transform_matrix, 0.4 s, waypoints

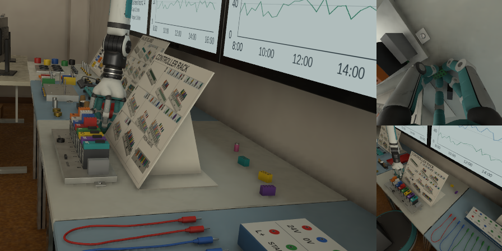R 334 177 802, -12 -14 -98, 99 10 -13, 14, tips 0 -15 146, 22 -7 146, 9 13 146, -8 12 147, -22 -7 146. Base. Camera 124 -1185 1160, 32 92 -24, 95 -31 9
matrix: -0.116 0.986 -0.117 0.334 0.985 0.099 -0.138 0.177 -0.124 -0.131 -0.984 0.802; gripper: 0.014; thumb: 0.000 -0.015 0.146; index: 0.022 -0.007 0.146; middle: 0.009 0.013 0.146; ring: -0.008 0.012 0.147; little: -0.022 -0.007 0.146
base: 0.000 0.000 0.000

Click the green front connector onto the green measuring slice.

matrix: -0.116 0.986 -0.117 0.334 0.986 0.099 -0.138 0.177 -0.124 -0.131 -0.984 0.806; gripper: 0.000; thumb: 0.000 0.005 0.133; index: -0.006 0.002 0.128; middle: -0.007 -0.010 0.126; ring: 0.008 -0.013 0.126; little: 0.006 0.002 0.129
base: 0.000 0.000 0.001
